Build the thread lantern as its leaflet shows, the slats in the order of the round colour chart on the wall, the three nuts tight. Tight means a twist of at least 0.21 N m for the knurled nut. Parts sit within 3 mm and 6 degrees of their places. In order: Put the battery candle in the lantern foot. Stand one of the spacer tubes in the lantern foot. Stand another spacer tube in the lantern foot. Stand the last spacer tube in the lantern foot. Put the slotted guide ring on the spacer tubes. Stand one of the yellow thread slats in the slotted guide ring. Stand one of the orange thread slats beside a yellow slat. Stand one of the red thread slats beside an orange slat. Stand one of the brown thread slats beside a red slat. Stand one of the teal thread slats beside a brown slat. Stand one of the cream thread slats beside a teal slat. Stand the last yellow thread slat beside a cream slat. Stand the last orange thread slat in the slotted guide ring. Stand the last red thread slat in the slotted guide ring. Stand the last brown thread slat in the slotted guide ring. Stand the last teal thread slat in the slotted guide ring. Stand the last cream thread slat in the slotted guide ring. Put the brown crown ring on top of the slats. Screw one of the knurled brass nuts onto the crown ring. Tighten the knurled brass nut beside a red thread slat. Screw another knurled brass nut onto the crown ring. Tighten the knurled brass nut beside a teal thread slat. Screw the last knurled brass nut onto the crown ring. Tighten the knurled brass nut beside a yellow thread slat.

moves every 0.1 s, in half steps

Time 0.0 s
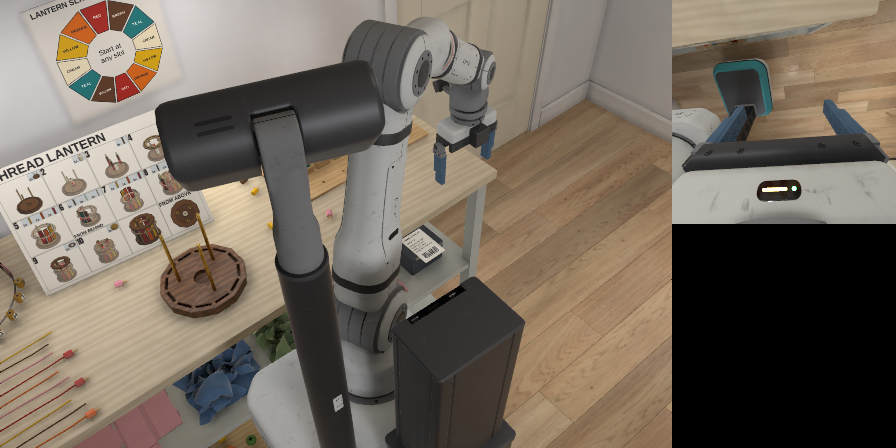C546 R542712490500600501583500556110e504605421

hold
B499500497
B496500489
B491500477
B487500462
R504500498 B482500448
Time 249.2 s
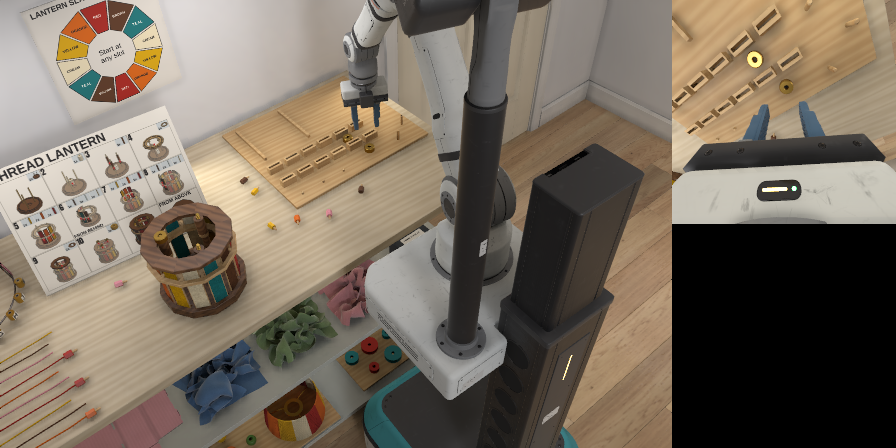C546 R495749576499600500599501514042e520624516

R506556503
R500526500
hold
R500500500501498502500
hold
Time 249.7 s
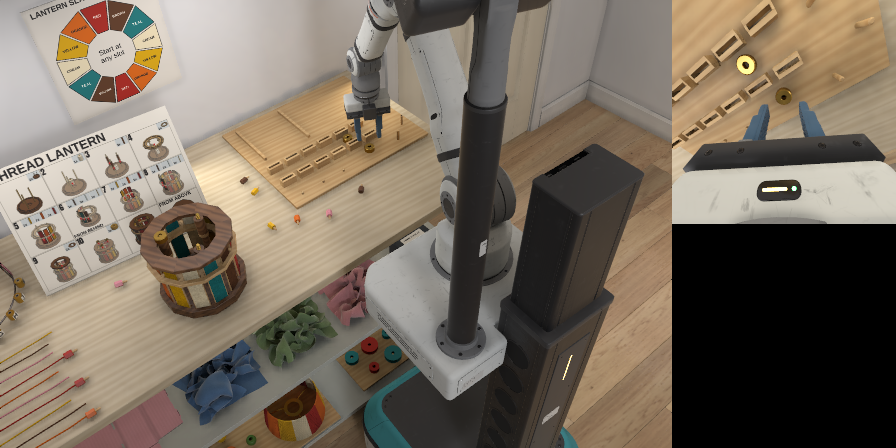C546 R495757576499600500599501515042e519628520

R500500500500500500500
R498506501
R499518503
R500532504
R499542503
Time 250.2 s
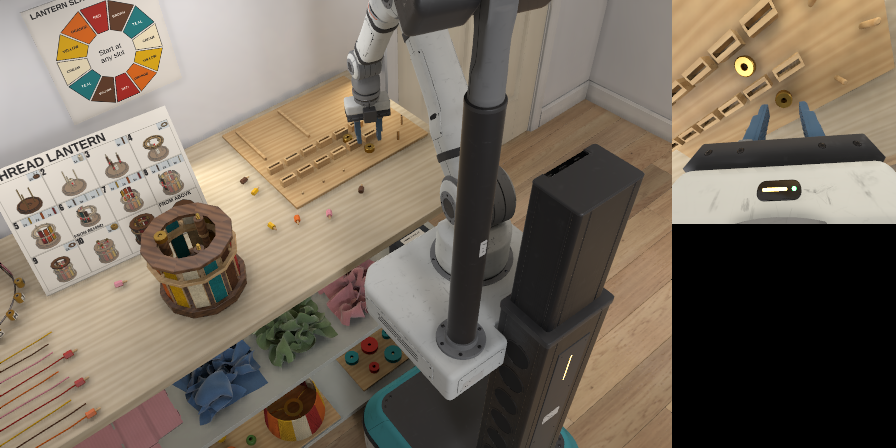C546 R495760577499600500599501515042e518630522

R498544501
R500538500
R500524500
R500510500
R500502500
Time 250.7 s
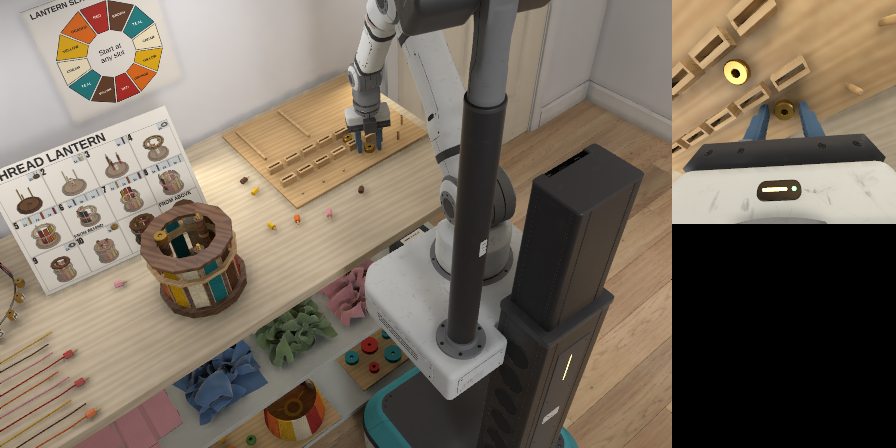C546 R495768577499600500599501515042e517634526

hold
hold
R500500500500498500460
R500500500500498500460
R500500500500500500460
R500498500500500500462
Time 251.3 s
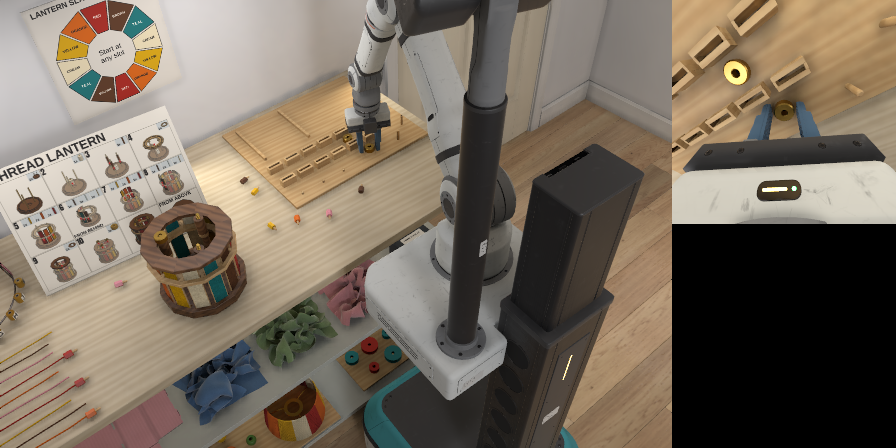C546 R495768577499600500599501516029e517635526

hold
hold
R500492500
R500476500
R502448499
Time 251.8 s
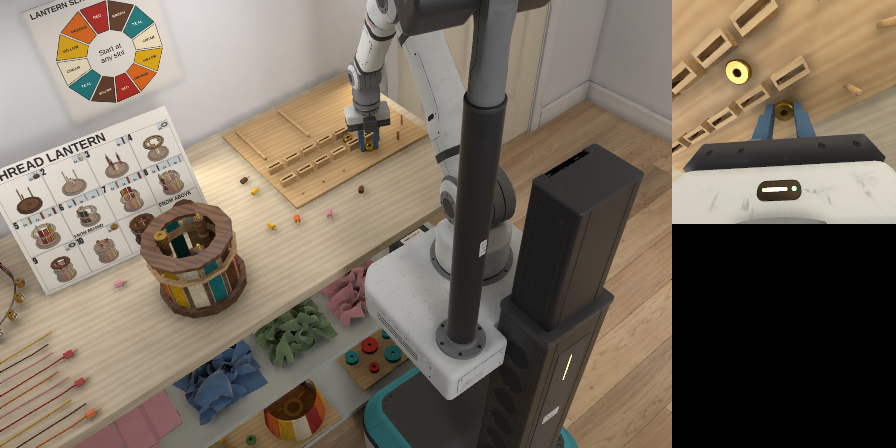C546 R495766577499600500599501516027e517633525

R502418499
R498396496500498500500
R494388492500494500500
R483390480500482500500
R469400462500466500500
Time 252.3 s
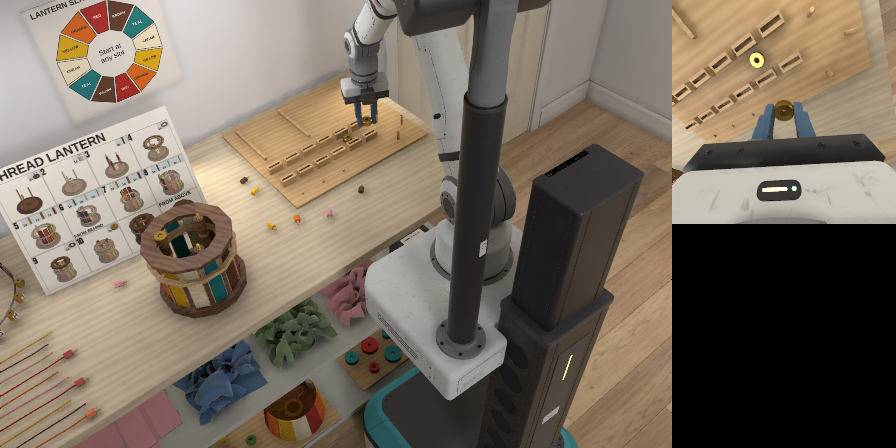C546 R494742576499600501598501521027e522621512

R455414444499446498500
R446428431499428498500
R440442423499416498500
R436454416500412500500
R433464413498414501500
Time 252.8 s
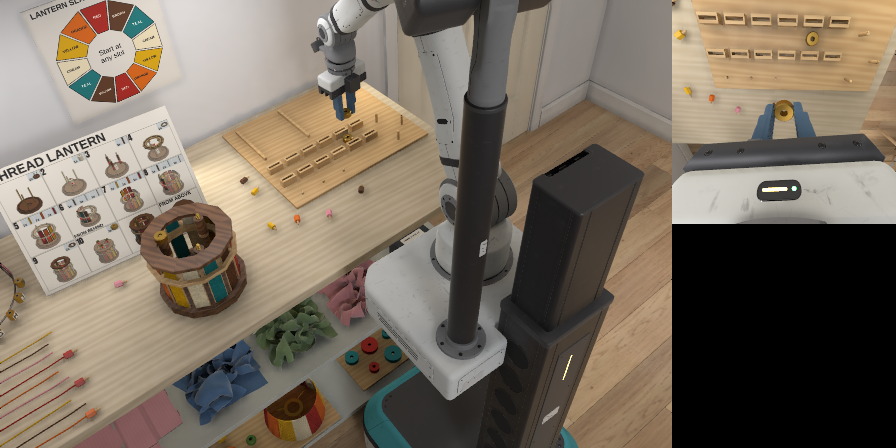C546 R480725558500600501568499574027e521612494

R432472411498416501500
R430478412498418501500
R429482411500420500500
R428488409500424500500
R428490409500426500500
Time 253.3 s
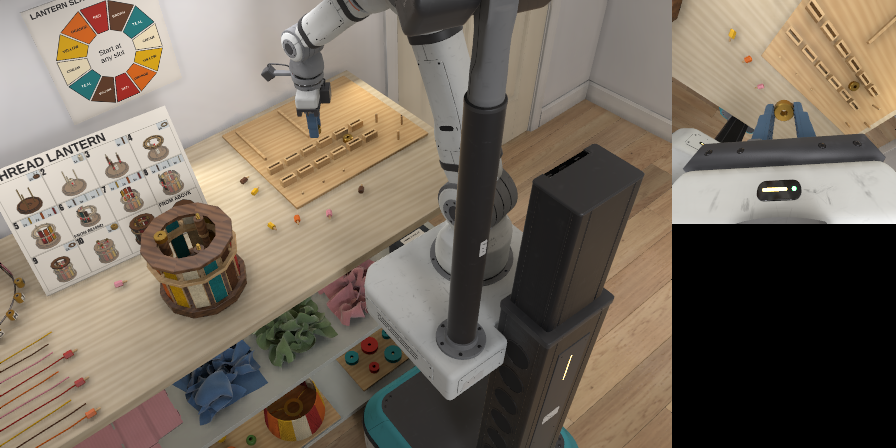C546 R463719536499600501504499600027e519608482

R428494409497426499500
R428496409497428499500
R428500409498430501500
R428500409500430500500
R428500409500430500500
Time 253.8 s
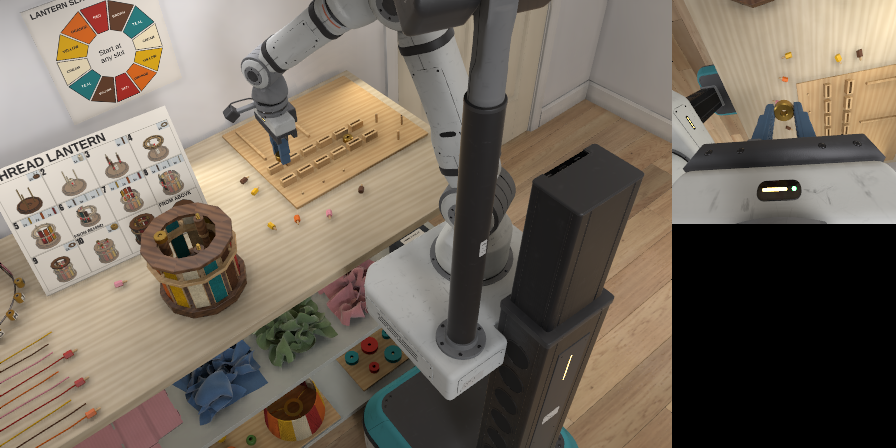C546 R445718513500600501444499583027e513609475

R428500409498430501500
R428502409498430501500
R428500409498430501500
R427502407498432501500
R426500410498434501500
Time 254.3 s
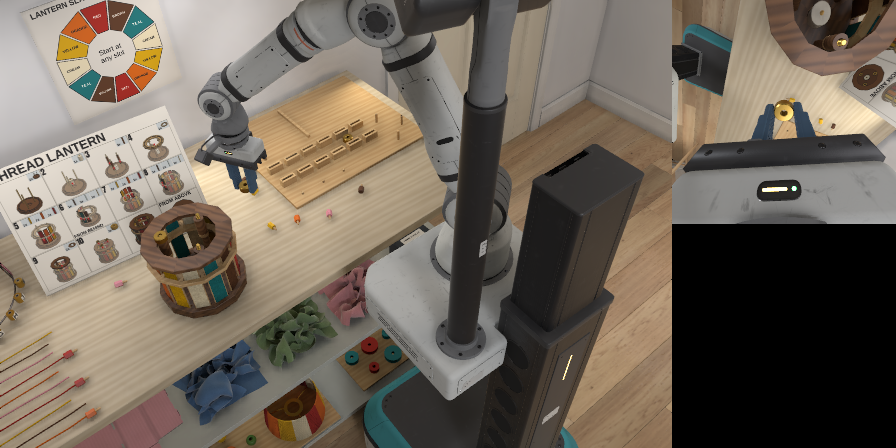C546 R428719489500600500407500536027e504611469

R426500410498440501500
R426502410500448500500
R431510410500458500500
R434518415498470501500
R447524433498482501500
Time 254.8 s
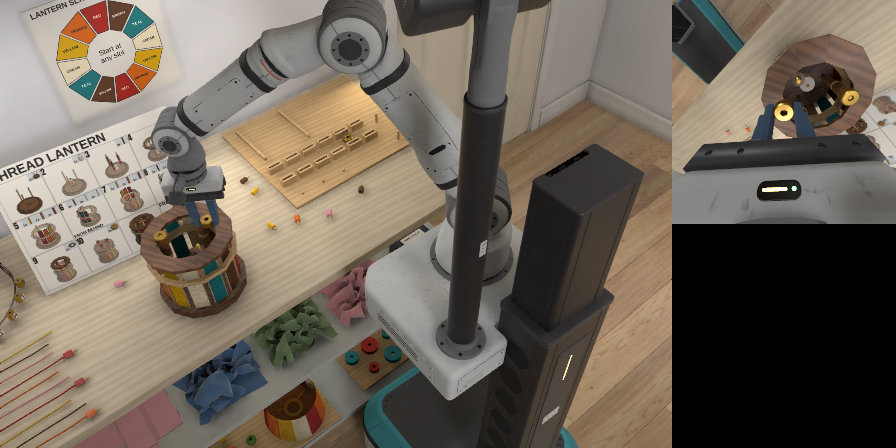C546 R410720467500600500400500494027e491617462

R468528460498492501500
R487524484
R498512496
R500504500
hold
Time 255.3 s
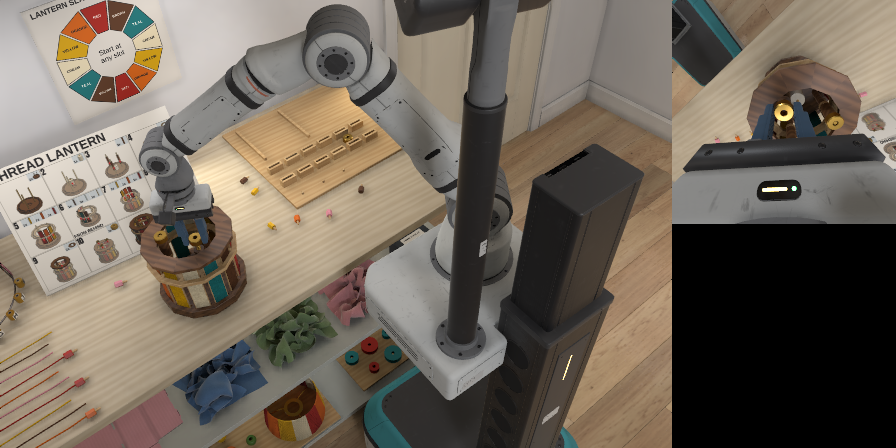C546 R406725462500600499400500491027e487620460

hold
R500506500500498500500
R500510500500494500500
R500512500500470500500
R500506500500444500500
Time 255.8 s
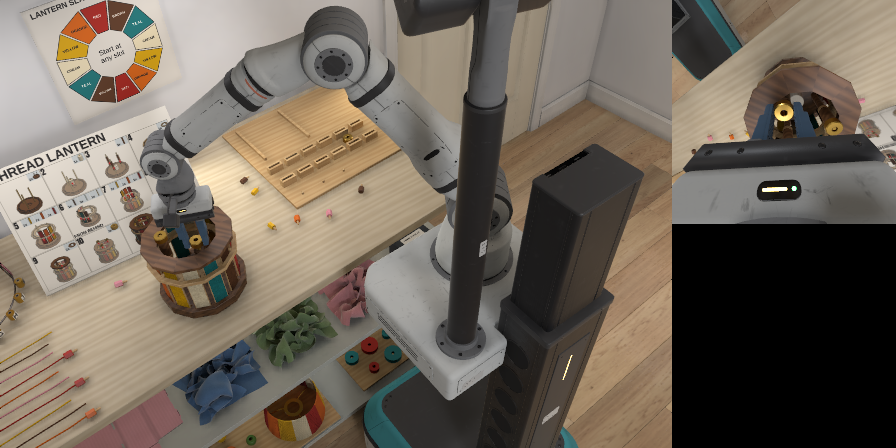C546 R406727462500600499402500478027e486621460

R500504500500420500500
R500502500500408500500
R500504500500402500500
R500504500500402500500
R500504500498410501500
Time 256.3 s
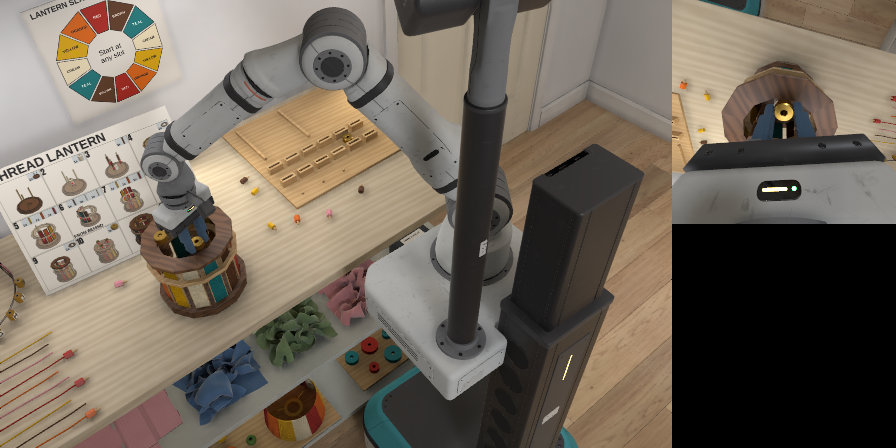C546 R406728462500600500448500415027e485621460

R500504500498422501500
R500506500500452500500
R499508498500478500500
R499506498
hold
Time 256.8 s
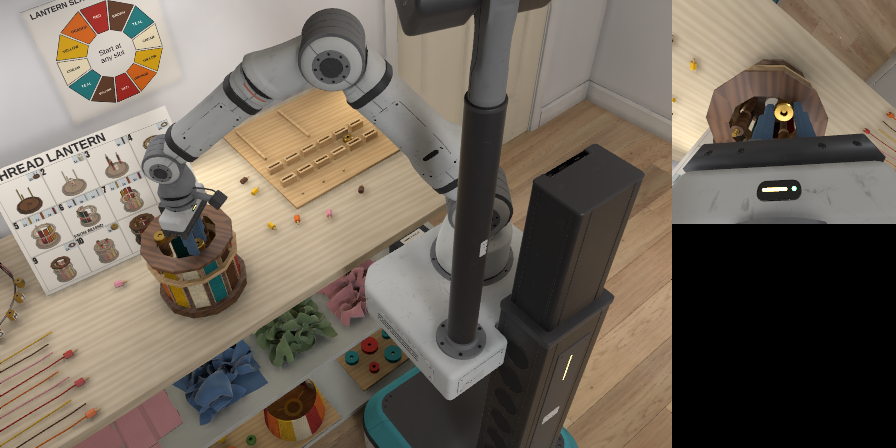C546 R406729461500600499475499403027e485622460

hold
R500502500500550500500
R500502500500602500500
R500502500500630500500
R500502500500632500500
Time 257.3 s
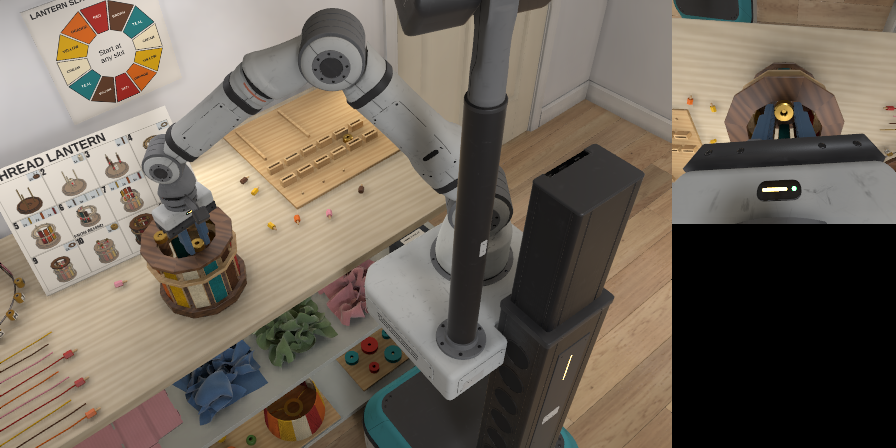C546 R406729462500600499422499438027e485622460

R500502500500632500500
R500502500500632500500
R500502500500632500500
R498502501500632500500
R498502501500632500500
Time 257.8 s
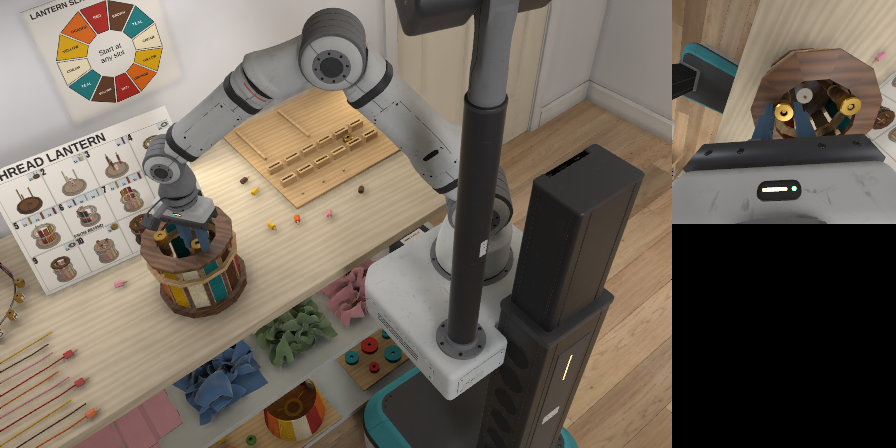C546 R406729462500600499410500544027e485622460

R498502501500632500500
R498502501500632500500
R498502501500632500500
R498502501500632500500
R498502501500632500500
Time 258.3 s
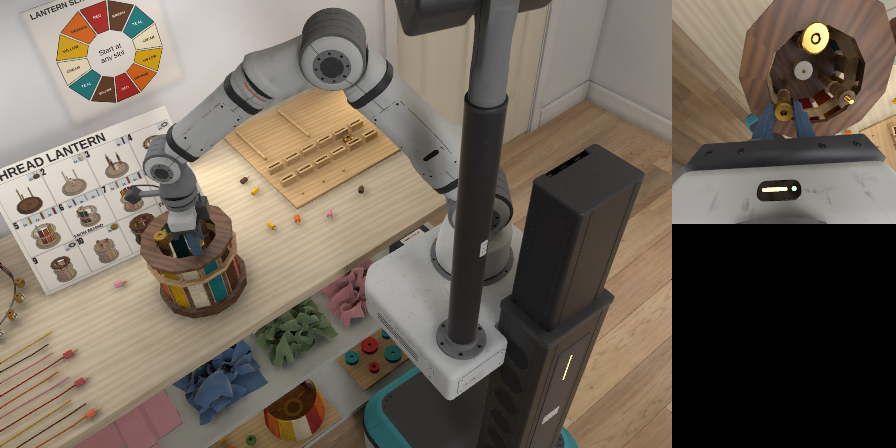C546 R406729461499600499501501600027e485622460

R498502501500632500500
R498502501500632500500
R498502501500632500500
R498502501500630500500
R498502501500630500500
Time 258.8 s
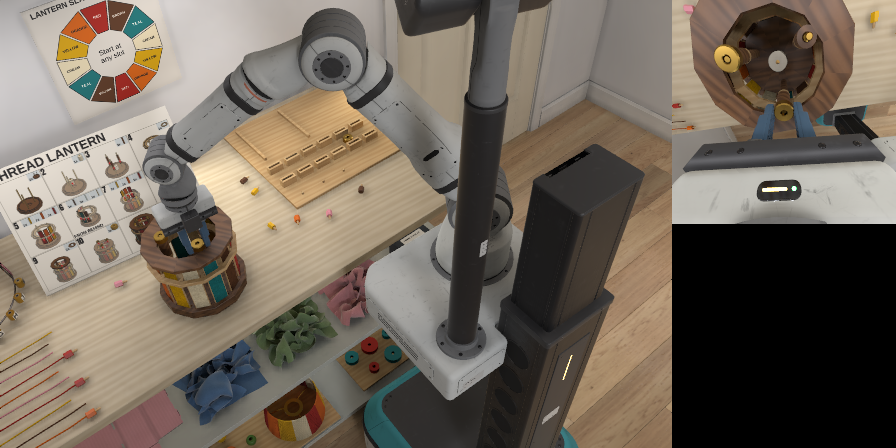C546 R406729461499600500591501542027e485622460

R498502501500632500500
R498502501500632500500
R498502501500632500500
R498502501500632500500
R498502501500632500500
